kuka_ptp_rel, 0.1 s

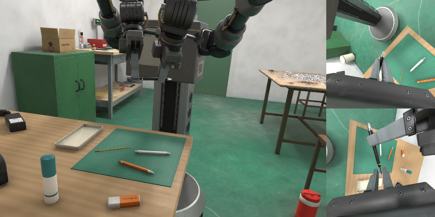R joints 134 -5 -120 102 -39 7 -101, 528 86 203, 41 29 -87, 72 48 50, 13. L joints 123 26 -119 92 -62 57 107, 492 158 201, -37 -33 -87, 72 49 -49, 8. Torso joints 622. Camera 1163 423 321, -89 -34 -29, -37 93 6

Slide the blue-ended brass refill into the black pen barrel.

R: PTP_REL {A1 -0.18, A2 0.34, A3 -0.24, A4 0.10, A5 0.11, A6 -0.15, A7 -0.35}
L: GRIP(0.0)
